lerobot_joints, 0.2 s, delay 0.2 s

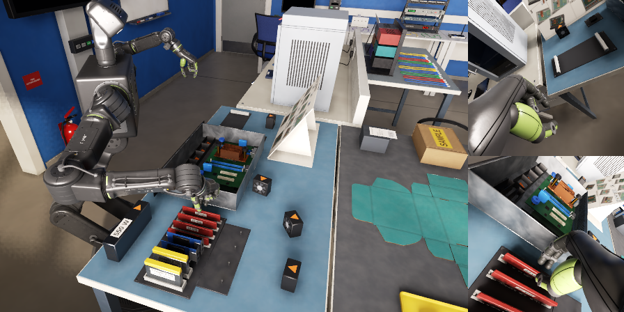R joints 119 110 -120 105 115 -73 -68, 297 -455 63, 2 2 -100, 50 87 2, 14, tips 15 32 124, 23 61 125, 6 61 125, -10 40 66, -21 39 60. L joints 117 104 -96 125 92 -73 8, 348 400 194, 0 0 -100, -96 26 0, 15, tips 15 -26 124, 15 -68 125, 6 -43 74, -10 -40 66, -21 -39 59. Torso joints 415. Base. Camera 225 -1188 745, 19 81 -56, 98 -21 3
{"right_j1.pos": 119.3, "right_j2.pos": 110.2, "right_j3.pos": -120.2, "right_j4.pos": 104.9, "right_j5.pos": 114.9, "right_j6.pos": -73.4, "right_j7.pos": -68.1, "right_grip.pos": 14, "right_thumb_x.pos": 15.4, "right_thumb_y.pos": 32.1, "right_thumb_z.pos": 123.9, "right_index_x.pos": 23.4, "right_index_y.pos": 60.6, "right_index_z.pos": 125.2, "right_middle_x.pos": 6.3, "right_middle_y.pos": 61.2, "right_middle_z.pos": 125.2, "right_ring_x.pos": -9.7, "right_ring_y.pos": 40.1, "right_ring_z.pos": 66.2, "right_little_x.pos": -21.5, "right_little_y.pos": 39.2, "right_little_z.pos": 59.7, "left_j1.pos": 117.5, "left_j2.pos": 103.7, "left_j3.pos": -96.5, "left_j4.pos": 125.4, "left_j5.pos": 91.6, "left_j6.pos": -73.5, "left_j7.pos": 7.9, "left_grip.pos": 15, "left_thumb_x.pos": 15.1, "left_thumb_y.pos": -26.1, "left_thumb_z.pos": 124.3, "left_index_x.pos": 15.1, "left_index_y.pos": -67.8, "left_index_z.pos": 125.3, "left_middle_x.pos": 6.5, "left_middle_y.pos": -43.4, "left_middle_z.pos": 73.7, "left_ring_x.pos": -9.6, "left_ring_y.pos": -39.9, "left_ring_z.pos": 65.6, "left_little_x.pos": -21.4, "left_little_y.pos": -39.2, "left_little_z.pos": 59.1, "t1.pos": 415.4, "forward.pos": 0.0, "left.pos": 0.0, "turn_left.pos": 0.0}

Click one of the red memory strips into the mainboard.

{"right_j1.pos": 118.5, "right_j2.pos": 110.2, "right_j3.pos": -122.4, "right_j4.pos": 104.6, "right_j5.pos": 114.9, "right_j6.pos": -71.0, "right_j7.pos": -69.8, "right_grip.pos": 14, "right_thumb_x.pos": 15.4, "right_thumb_y.pos": 32.0, "right_thumb_z.pos": 124.0, "right_index_x.pos": 23.4, "right_index_y.pos": 60.8, "right_index_z.pos": 125.3, "right_middle_x.pos": 6.3, "right_middle_y.pos": 61.3, "right_middle_z.pos": 125.3, "right_ring_x.pos": -9.8, "right_ring_y.pos": 40.1, "right_ring_z.pos": 66.6, "right_little_x.pos": -21.0, "right_little_y.pos": 39.3, "right_little_z.pos": 59.9, "left_j1.pos": 117.5, "left_j2.pos": 103.7, "left_j3.pos": -96.5, "left_j4.pos": 125.4, "left_j5.pos": 91.6, "left_j6.pos": -73.5, "left_j7.pos": 7.9, "left_grip.pos": 15, "left_thumb_x.pos": 15.2, "left_thumb_y.pos": -25.4, "left_thumb_z.pos": 124.7, "left_index_x.pos": 15.4, "left_index_y.pos": -67.3, "left_index_z.pos": 125.0, "left_middle_x.pos": 6.3, "left_middle_y.pos": -43.0, "left_middle_z.pos": 73.1, "left_ring_x.pos": -9.6, "left_ring_y.pos": -40.0, "left_ring_z.pos": 65.8, "left_little_x.pos": -20.9, "left_little_y.pos": -39.0, "left_little_z.pos": 58.3, "t1.pos": 415.4, "forward.pos": 0.0, "left.pos": 0.0, "turn_left.pos": 0.0}
